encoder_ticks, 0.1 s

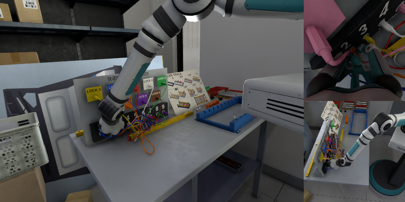R joints -56 69 73 93 -35 117, 598 534 59, 74 7 -67, -64 -20 -74, 26, tips 0 17 121, 13 1 144, -15 -21 74, 13 -14 97, -9 4 142. Torso joints 765. Base. Camera -130 504 386, 94 -23 -27, -26 -96 -7
1415,2831,2883,3103,1652,3380,26,0,17,121,13,1,144,-15,-21,74,13,-14,97,-9,4,142,765,0,0,2048

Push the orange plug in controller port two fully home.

1421,2839,2863,3113,1655,3360,32,0,28,103,-3,1,134,-13,-19,89,13,-17,93,5,0,134,765,0,0,2048
